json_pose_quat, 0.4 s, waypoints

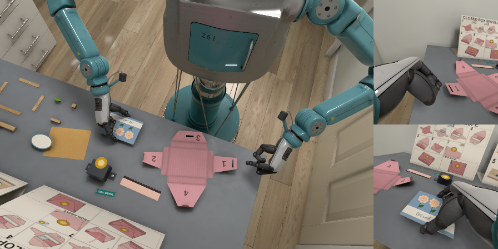R 388 -284 834, 9 51 -86, 99 -16 1, 57, tips 15 -3 124, 15 95 125, 6 44 68. L 436 167 880, 10 -74 -67, -99 -13 0, 0, tips 21 -44 80, 17 -47 124, 6 -43 75. Base. Camera 718 -29 1733, -40 -3 -92, -19 98 5
{"right": {"position": [0.388, -0.284, 0.834], "rotation": [0.170, -0.734, -0.625, -0.207], "gripper": 0.057, "thumb": [0.015, -0.003, 0.124], "index": [0.015, 0.095, 0.125], "middle": [0.006, 0.044, 0.068]}, "left": {"position": [0.436, 0.167, 0.880], "rotation": [0.268, 0.686, -0.603, 0.306], "gripper": 0.000, "thumb": [0.021, -0.044, 0.080], "index": [0.017, -0.047, 0.124], "middle": [0.006, -0.043, 0.075]}, "base": [0.000, 0.000, 0.000]}

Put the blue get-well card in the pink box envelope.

{"right": {"position": [0.388, -0.283, 0.852], "rotation": [0.170, -0.732, -0.626, -0.207], "gripper": 0.043, "thumb": [0.015, 0.011, 0.126], "index": [0.016, 0.082, 0.127], "middle": [0.006, 0.044, 0.064]}, "left": {"thumb": [0.022, -0.044, 0.080], "index": [0.017, -0.048, 0.125], "middle": [0.006, -0.044, 0.075]}}
